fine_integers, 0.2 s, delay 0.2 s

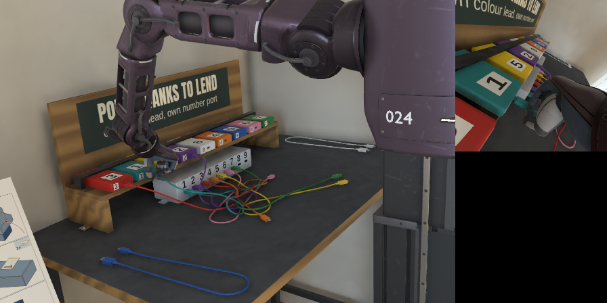R -28 -654 936, -6 -27 -96, -100 4 6, 0, tips 14 32 89, 16 46 92, 6 38 53, -8 35 48, -18 34 43. Base. Camera 755 170 1322, -76 -59 -29, -59 80 -9
-2847,-65406,93554,20190,-20788,2188,0,1403,3243,8940,1631,4588,9223,562,3777,5283,-801,3502,4758,-1800,3438,4303,0,0,0

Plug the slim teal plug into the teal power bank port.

-2428,-66130,93677,19939,-20216,1351,0,1652,4395,8237,1902,3039,8175,563,3780,5273,-852,3582,4678,-1785,3489,4299,0,-21,2
